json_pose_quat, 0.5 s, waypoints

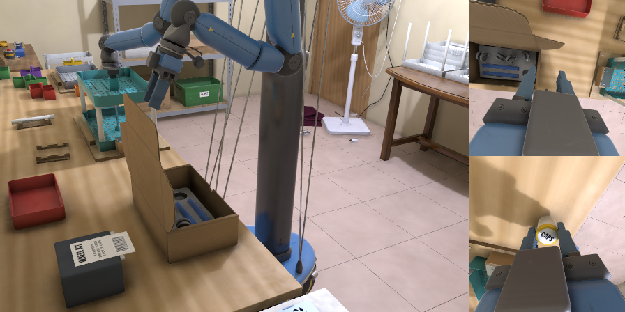R 352 -590 41, 0 0 -100, -85 -53 0, 41. L 393 216 269, 42 0 -91, -2 -100 -1, 43. Base. Camera 667 1281 617, -39 -82 -42, -91 42 2
{"right": {"position": [0.352, -0.590, 0.041], "rotation": [0.002, -0.874, 0.486, 0.001], "gripper": 0.041}, "left": {"position": [0.393, 0.216, 0.269], "rotation": [0.003, -0.977, 0.009, -0.214], "gripper": 0.043}, "base": [0.000, 0.000, 0.000]}

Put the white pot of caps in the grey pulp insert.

{"right": {"position": [0.362, -0.584, 0.089], "rotation": [0.010, -0.881, 0.472, 0.001], "gripper": 0.038}}
